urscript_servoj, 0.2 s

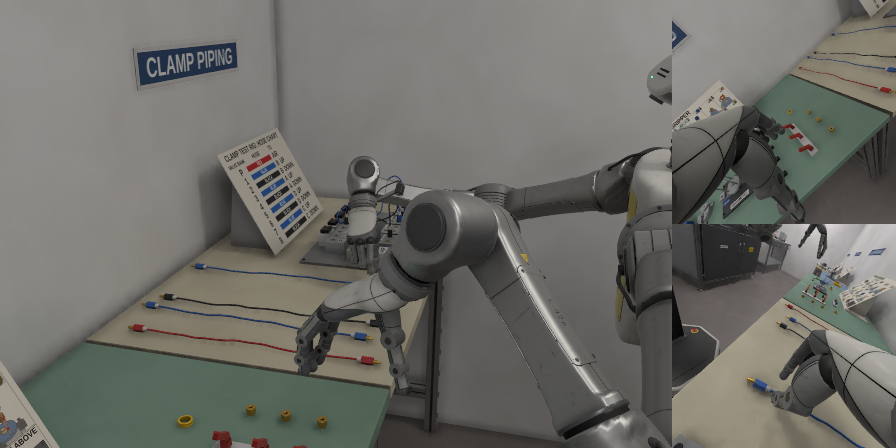R joints 61 28 -30 55 -91 101 112, 651 -96 902, -17 -3 -98, -19 98 0, 10, tips 15 32 134, 16 69 136, 7 47 80, -11 44 71. L joints -12 70 48 135 81 -97 27, 403 529 1052, 0 0 -100, -100 0 0, 104, tips 9 10 133, 25 -112 135, 7 -113 135, -11 -113 131. Torso joints 649. Base. Camera 120 1146 1469, 43 -85 -32, -89 -45 -1
servoj([1.0668, 0.4939, -0.5223, 0.9540, -1.5922, 1.7550, 1.9556]) # right
rq_move(230) # right
set_thumb([0.015, 0.032, 0.134]) # right
set_index([0.016, 0.069, 0.136]) # right
set_middle([0.007, 0.047, 0.080]) # right
set_ring([-0.011, 0.044, 0.071]) # right
servoj([-0.2056, 1.2202, 0.8375, 2.3568, 1.4176, -1.6878, 0.4707]) # left
rq_move(0) # left
set_thumb([0.009, 0.010, 0.133]) # left
set_index([0.025, -0.112, 0.135]) # left
set_middle([0.007, -0.113, 0.135]) # left
set_ring([-0.011, -0.113, 0.131]) # left
set_torso([0.649])
set_base([0.000, 0.000, 0.0000])

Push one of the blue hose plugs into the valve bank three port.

servoj([1.0542, 0.4892, -0.5332, 0.9476, -1.6065, 1.7329, 1.9341]) # right
rq_move(245) # right
set_thumb([0.016, 0.035, 0.134]) # right
set_index([0.017, 0.064, 0.136]) # right
set_middle([0.006, 0.047, 0.079]) # right
set_base([0.000, 0.000, -0.0004])
